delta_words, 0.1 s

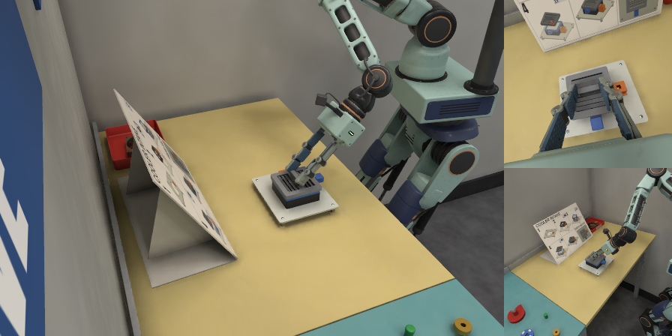R 105 649 910, -65 72 -25, -36 0 93, 43. Base. Camera 741, -1 57 82, 100 2 0

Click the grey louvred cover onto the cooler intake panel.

R left 1 down 13 tipaway 1 tipright 2 close 9 B500500500
